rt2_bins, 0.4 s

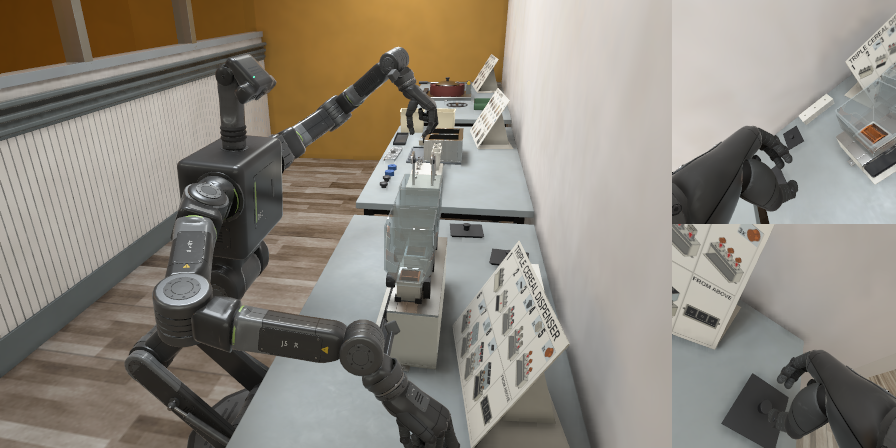R 551 -514 131, -1 1 -100, 99 -15 -1, 37, tips 15 21 125, 24 73 126, 7 73 126, -10 40 66, -22 39 59. L 440 403 453, -12 -1 -99, -99 3 12, 23, tips 15 -27 124, 24 -66 125, 6 -66 125, -10 -40 66, -22 -39 60. Base. Camera 592 -1166 831, -24 88 -40, 97 25 -4

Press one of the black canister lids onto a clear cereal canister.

0 129 113 83 127 127 126 158 128 128 128 128 128 128 128 128 128 128 128 128 128 128 128 128 128 128 128 128 128 193 128 128 128 128 128 128 128 128 128 128 128 128 128 128 128 128 128 128
